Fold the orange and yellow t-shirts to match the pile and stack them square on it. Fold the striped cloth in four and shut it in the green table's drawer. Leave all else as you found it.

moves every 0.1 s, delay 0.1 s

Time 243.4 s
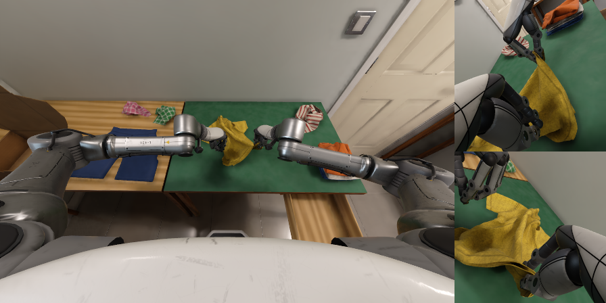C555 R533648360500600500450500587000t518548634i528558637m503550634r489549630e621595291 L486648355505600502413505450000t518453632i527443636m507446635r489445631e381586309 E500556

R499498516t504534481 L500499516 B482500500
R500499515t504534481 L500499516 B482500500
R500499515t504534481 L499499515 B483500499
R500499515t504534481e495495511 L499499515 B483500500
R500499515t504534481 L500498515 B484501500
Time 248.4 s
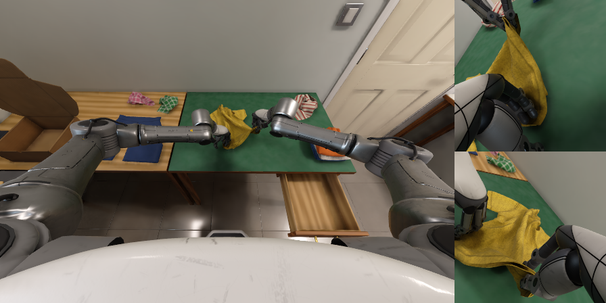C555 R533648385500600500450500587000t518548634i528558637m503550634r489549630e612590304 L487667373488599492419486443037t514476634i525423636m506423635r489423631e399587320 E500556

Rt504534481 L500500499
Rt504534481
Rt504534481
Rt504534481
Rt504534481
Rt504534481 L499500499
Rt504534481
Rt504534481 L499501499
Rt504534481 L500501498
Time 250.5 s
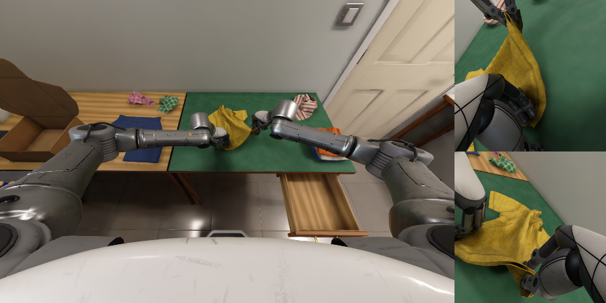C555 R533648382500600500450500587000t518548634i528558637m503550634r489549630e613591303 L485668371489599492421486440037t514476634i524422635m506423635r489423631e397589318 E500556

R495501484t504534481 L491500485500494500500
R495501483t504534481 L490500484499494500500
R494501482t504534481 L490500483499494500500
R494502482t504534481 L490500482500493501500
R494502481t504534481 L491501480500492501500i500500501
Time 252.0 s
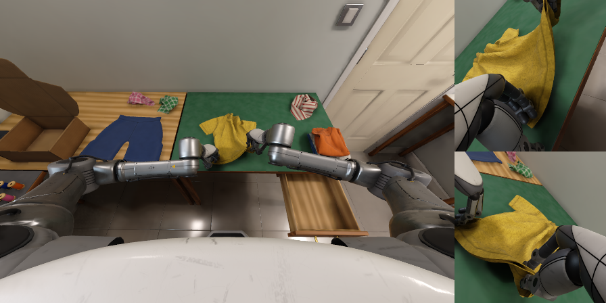C555 R525651356500600500450500587000t518548634i528558637m503550634r489549630e616601292 L474668345493599488448486415036t514476634i524423636m506423635r489423631e382603298 E500556

R495502486t504534481 L496500483499494500500
R496502487t504534481 L497500484499495500500i501500500
R496502488t504534481 L498501485500495501500i501499500
R496502489t504534481 L498501487500496501500
R497501493t504534481 L499501490500497500500
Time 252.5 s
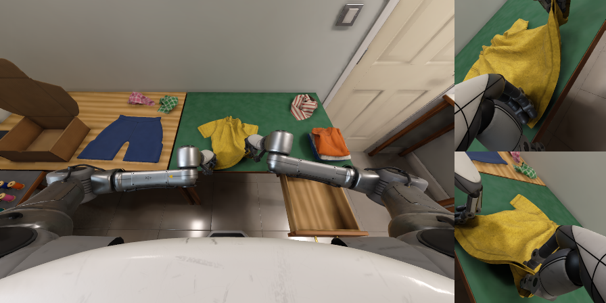C555 R523653350500600500450500587000t518548634i528558637m503550634r489549630e615604289 L473668337494599487457486411036t514476634i525423635m506423635r489423631e381607292 E500556

Rt504534481 Li500500501
Rt504534481 Li500500501
R500499499t504534481
Rt504534481
Rt504534481
Rt504534481
Rt504534481 L500499499501500500500t500502500i500496500m500497500r500497500
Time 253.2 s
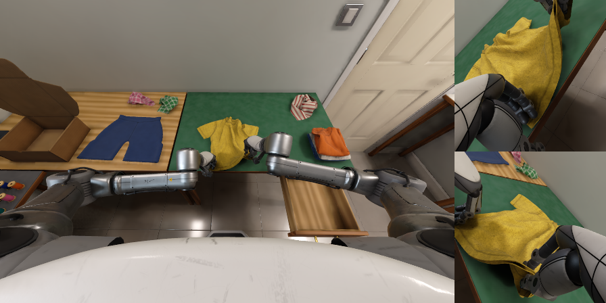C555 R522653349500600500450500587000t518548634i528558637m503550634r489549630e615605288 L473668336495599487459486410036t514476634i525424636m506423635r489423631e381608290 E500556

Rt504534481 L499499498504500499500t499504500i500493500m500495500r500495500
Rt504534481 L499498497507499497500i500493500m500496500
Rt504534481 L499498496510499495500i500495500
Rt504534481 L499498496513498494500i500499500
Rt504534481 L499499497515498494500i500502500
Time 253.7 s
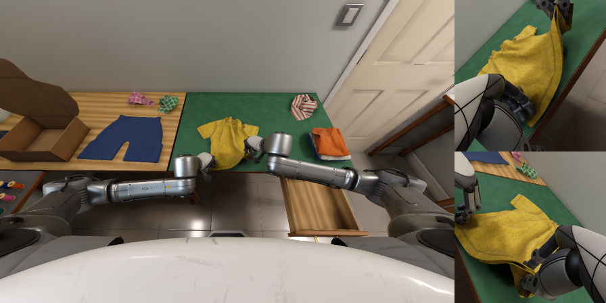C555 R522653349500600500450500586000t518548634i528558637m503550634r489549630e615605288 L472667335499600498459498409046t514479634i525416635m506419635r489418631e379611285 E500556

Rt504534481 L500500499516497494500
Rt504534481 L502503503516497494500i500502500
Rt504534481 L504506506515496494500e506517475
Rt504534481 L504508506514497495500
Rt504534481 L502508504511498496500
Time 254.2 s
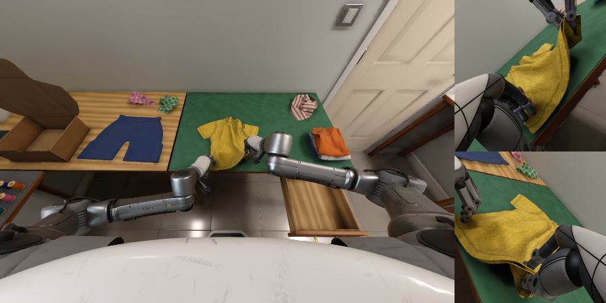C555 R522653349500600500450500586000t518548634i528558637m503550634r489549630e615605289 L474669338509597524466526410045t514480634i525419636m506418635r489418631e379619271 E500556

Rt504534481 L501509501508499497500
Rt504534481 L500508500505500498500
Rt504534481 L500505499503500498500
Rt504534481 L500501500
Rt504534481
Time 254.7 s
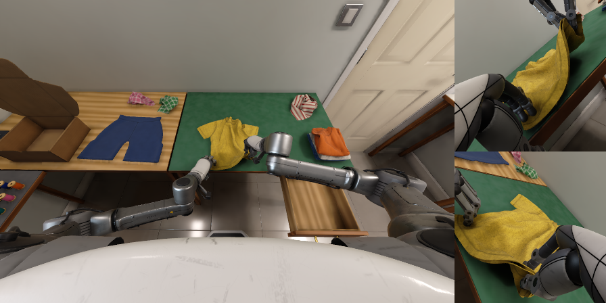C555 R522653349500600500450500586000t518548634i528558637m503550634r489549630e615605289 L474672339512593535468537413045t514480634i525419636m506418635r489418631e381623263 E500556

Rt504534481 Lm500500501
Rt504534481
Rt504534481 L500501499
Rt504534481
Rt504534481
Rt504534481 L500501500
Rt504534481
Rt504534481
Rt504534481
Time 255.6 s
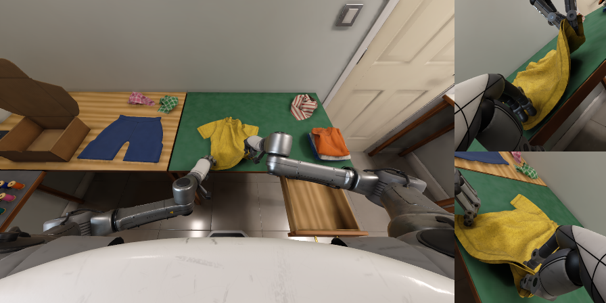C555 R522653349500600500450500586000t518548634i528558637m503550634r489549630e615605289 L474672339513593535468537413045t514480634i525419636m507419636r489418631e381624263 E500556

Rt504534481
Rt504534481 Lm501500501
Rt504534481
Rt504534481 Lt500498500i500503500m500502500r500502500
Rt504534481 L500501498499499500500t501495500i500505500m500506500r500504500
Rt504534481 L501501496500498500500i500505500r500504500
Rt504534481 L501500495500498500500t501496500i500506500m500501500r500504500
Rt504534481 L501501495499498500500t501496500i500506500r500504500
Rt504534481 L500500496499497501500i500506499r500504500
Rt504534481 L500500496499497501500t501497500i500507499r500504500
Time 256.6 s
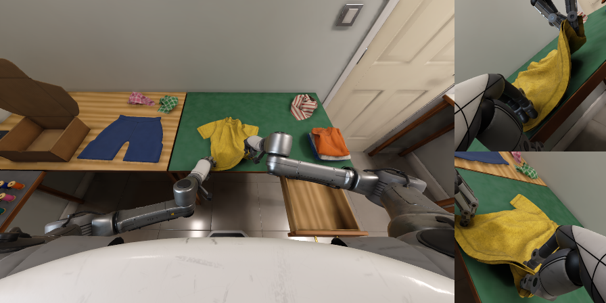C555 R522653349500600500450500586000t518548634i528558637m503550634r489549630e615605289 L475672338512593536471538412035t515473634i525424636m507420636r489424631e382625261 E500556

Rt504534481 L501500495t501497500i499502499r500504500
Rt504534481 L501500495500498500500t501497500r500504500
Rt504534481 L501499495500497500500t501497500r500504500
Rt504534481 L501499496500497500500t501497500i501500500r500504500
Rt504534481 L501498496500498500500t500497500i500499500r500504500
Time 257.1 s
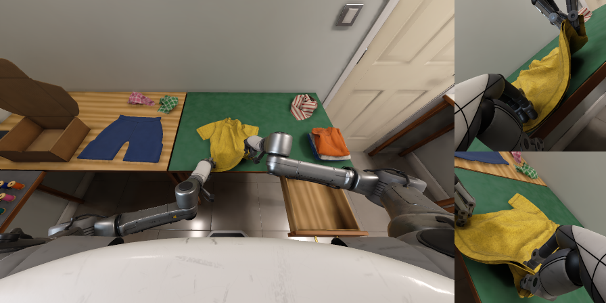C555 R522653349500600500450500586000t518548634i528558637m503550634r489549630e615605289 L475671337510593536475537411030t515469634i525425635m507420636r489430631e384627259 E500556

Rt504534481 L500498496500498500500t500497500i500499500r500504500
Rt504534481 L500498498500497500500t500497500r500504500
Rt504534481 L501499499t500497500r500504500
Rt504534481 L501498499500498500500t500497500r500504500
Rt504534481 L501498499500498500500t500497500r500504500
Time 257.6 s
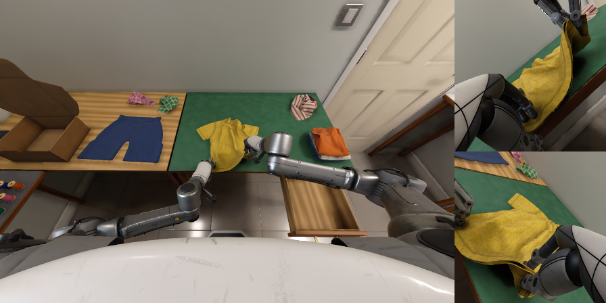C555 R522653349500600500450500586000t518548634i528558637m503550634r489549630e615605289 L475671336508593536479537410025t516464634i525425635m507420636r489437631e386628258 E500556

Rt504534481 Lt500497500r500504500
Rt504534481 Lt500497500r500504500
Rt504534481 Lt500497500r500504500
Rt504534481 Lt500497500r500504500
Rt504534481 Lt500497500r500505500
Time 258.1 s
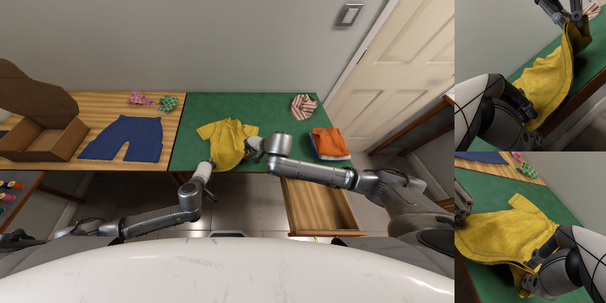C555 R522653349500600500450500586000t518548634i528558637m503550634r489549630e615605289 L475670336508593536480537409021t517460634i525425635m507420636r489443631e387629258 E500556

Rt504534481 L500500500t500497500r500504500
Rt504534481 L500501500t500497500
Rt504534481 Lt500497500
Rt504534481 Lt500497500
Rt504534481 Lt500497500
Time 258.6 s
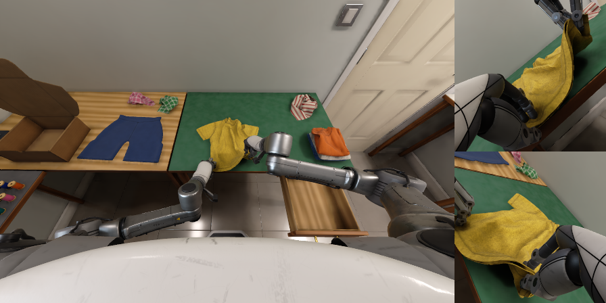C555 R522653349500600500450500586000t518548634i528558637m503550634r489549630e615605289 L475671336508593536480537409017t518455634i525425635m507420636r489448631e387629258 E500556

Rt504534481 Lt501497500
Rt504534481 Lt501496500m500501500r500498501
Rt504534481 L499498500t501486494i499508498m500506498r500480500
Rt504534481 L498493501497502501500t503473486i498517495m499510497r500481500
Rt504534481 L497487502495504501500t504469482i498520494m499511497
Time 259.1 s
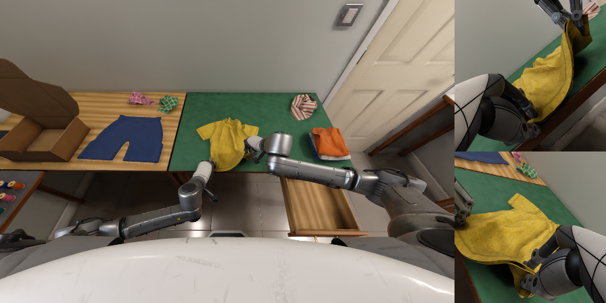C555 R522653349500600500450500586000t518548634i528558637m503550634r489549630e615605289 L475670336508593536480537409007t519448633i525427635m507422635r489442632e387629258 E500556

Rt504534481 L497482503494506502500t503475484
Rt504534481 L497479503493506502500t503475485
Rt504534481 L496476504492507503500t502476485m500503499r500501500
Rt504534481 L496476504492508503500t502476486i498519494e485477531
Rt504534481 L496476504493508502500t502477486e486475531
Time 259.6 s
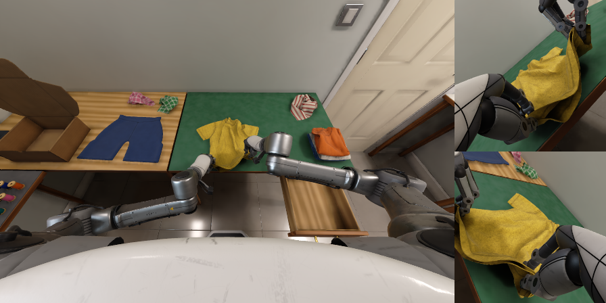C555 R522653349500600500450500586000t518548634i528558637m503550634r489549630e615605289 L474661337507597524469525408000t520440630i524428635m506431633r489430631e380620270 E500556

Rt504534481 L496478504493507502500t502477486
Rt504534481 L497480503493505502500t502477485
Rt504534481 L498484502495504502500t502477485
Rt504534481 Lt502477485
Rt504534481 L500496499499501500500t502477485
